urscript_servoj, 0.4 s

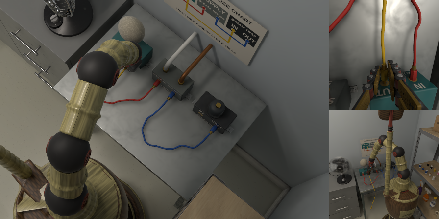R joints -27 25 41 87 26 19 -4, 541 307 875, 9 20 -98, -14 97 19, 17. Torso joints 311. Camera 88 -275 2681, 23 18 -96, 73 -69 5
servoj([-0.4752, 0.4389, 0.7124, 1.5152, 0.4454, 0.3275, -0.0704])
rq_move(222)
set_torso([0.311])

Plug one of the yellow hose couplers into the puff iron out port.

servoj([-0.4760, 0.4470, 0.7096, 1.5081, 0.4419, 0.3245, -0.0650])
rq_move(255)
